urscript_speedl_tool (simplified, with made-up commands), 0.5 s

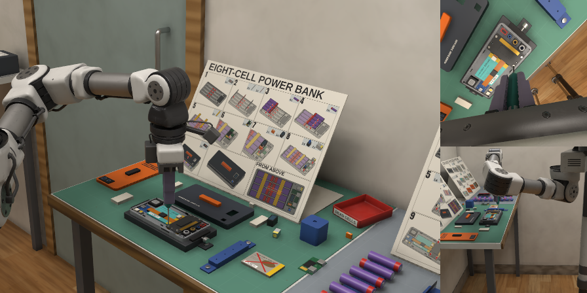R -85 515 993, 0 100 0, 17 0 -99, 14. Base. Camera 1466, 1 38 92, 100 -3 0

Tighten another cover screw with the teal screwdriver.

speedl(in_tool([0.001, 0.000, -0.012, -0.01, -0.01, -0.15]), a=5)
rq_move(255)
set_base([0.000, 0.000, 0.000])
